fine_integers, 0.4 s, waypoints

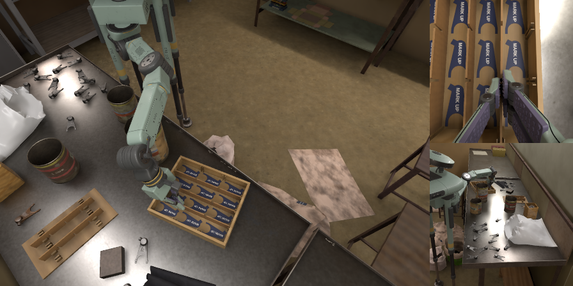R 932 245 48, 18 37 -91, 90 -43 0, 2. Base. Camera 1240 362 840, -57 1 -82, 3 100 -1
93209,24460,4819,-24305,-15313,-5242,231,0,0,0

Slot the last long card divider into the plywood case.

93211,24549,3619,-24307,-15309,-5241,1,-4,2,0
